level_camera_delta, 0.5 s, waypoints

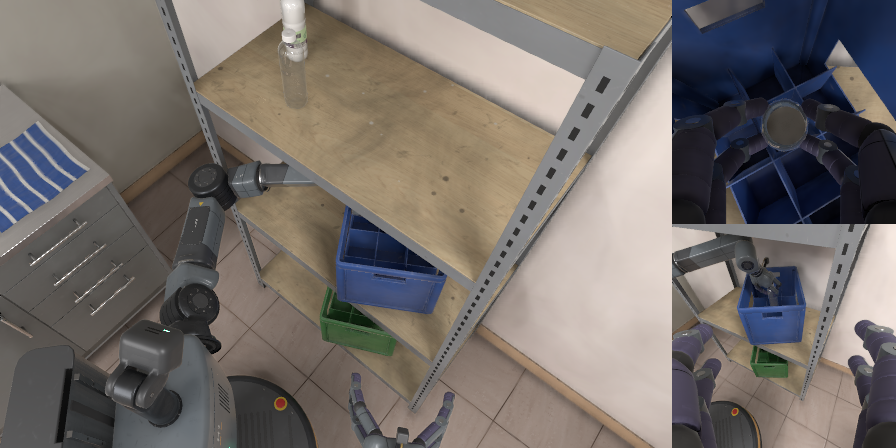R 104 969 200, 18 46 87, 98 1 -20, 151, tips 22 -87 176, 22 87 176, -22 87 176, -22 -87 176. L 155 1257 804, 35 83 44, 78 0 -63, 34, tips 22 27 175, 22 -26 174, -22 -27 175, -22 27 174. Camera 2132, -1 86 52, 100 2 0

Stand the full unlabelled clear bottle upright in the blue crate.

R500500500 L507538509491504506485t499493497i501512495m501512496r501487496
